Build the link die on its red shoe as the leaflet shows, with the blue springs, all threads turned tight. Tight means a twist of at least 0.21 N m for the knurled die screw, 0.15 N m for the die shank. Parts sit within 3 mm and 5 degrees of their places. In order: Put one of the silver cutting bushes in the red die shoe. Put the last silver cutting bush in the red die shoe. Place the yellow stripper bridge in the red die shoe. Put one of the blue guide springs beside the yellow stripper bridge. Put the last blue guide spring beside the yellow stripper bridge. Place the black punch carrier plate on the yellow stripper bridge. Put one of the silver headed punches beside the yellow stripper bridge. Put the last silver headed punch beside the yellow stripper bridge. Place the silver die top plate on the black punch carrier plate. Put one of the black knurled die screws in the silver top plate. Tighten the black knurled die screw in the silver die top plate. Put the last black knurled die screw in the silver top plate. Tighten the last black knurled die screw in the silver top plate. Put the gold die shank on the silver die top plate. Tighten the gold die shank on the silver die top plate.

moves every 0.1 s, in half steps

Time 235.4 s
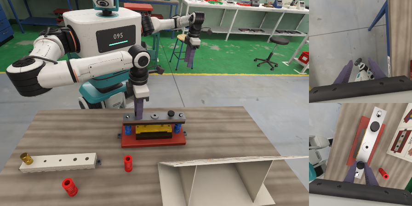C541 R491625372500600500519500402029e423563341 L561619486500600500511500401060e543577554

R500500500501608501500
R500500500500606500500
R500500500500606500500
R500500500500608500500
R500500500500608500500
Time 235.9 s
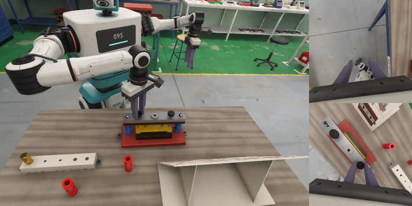C541 R491625372500600500427500432029e423562342 L561619486500600500511500401060e543577554

R500500500500608500500e501490501
R500500500500608500500
R500500500500608500500
R500500500500606500500
R500500500500606500500
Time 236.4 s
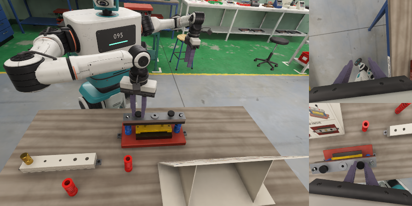C541 R491625372500600500403500526029e422560342 L561619486500600500511500401060e543577554

R500500500500608500500e499488501
R500500500500600500500
R500500500500562500500
R500500500500522500500
hold
